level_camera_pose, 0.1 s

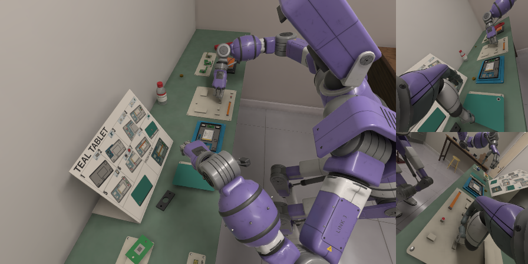R 101 710 923, -1 100 -5, -21 -5 -98, 0, tips 18 34 106, 19 55 107, 7 43 73, -10 40 65. L -13 592 432, -11 97 22, 44 25 -86, 83, tips 15 3 124, 21 -96 125, 4 -96 125, -12 -96 122. Base. Camera 714, -2 72 69, 100 2 0
R525678481499600495479495402000t500500500i500500500m500500500r500500500 L497648358489597522544525414083t500500500i500500500m500500500r500500500 B500500500

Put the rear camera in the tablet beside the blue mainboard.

R525677481t501505498i501496498m500500497r500500497 L497648358489597522544525414084t499501500i499500500
